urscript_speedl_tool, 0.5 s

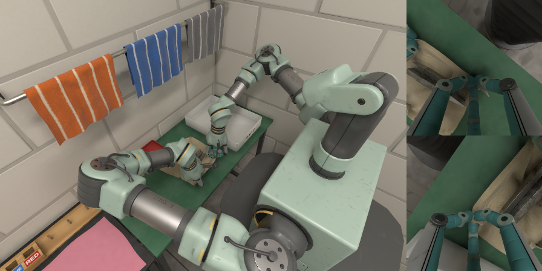R 31 780 629, -7 99 -8, -89 -3 45, 1, tips 0 -10 142, 7 2 142, -8 2 142. L -45 774 501, 16 97 19, 48 9 -87, 0, tips 0 9 143, 4 -2 141, -6 -5 143. Base. Camera 1625, -2 72 70, 100 3 0

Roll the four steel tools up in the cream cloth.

speedl(in_tool([0.008, -0.030, -0.015, -0.03, 0.09, -0.16]), a=5) # right
rq_move(214) # right
set_thumb([0.000, 0.000, 0.000]) # right
set_index([0.000, 0.000, 0.000]) # right
set_middle([0.000, 0.000, 0.000]) # right
speedl(in_tool([0.004, 0.016, -0.010, 0.01, -0.02, -0.04]), a=5) # left
rq_move(204) # left
set_thumb([0.000, 0.000, 0.000]) # left
set_index([0.000, 0.000, 0.000]) # left
set_middle([0.000, 0.000, 0.000]) # left
set_base([0.000, 0.000, 0.000])
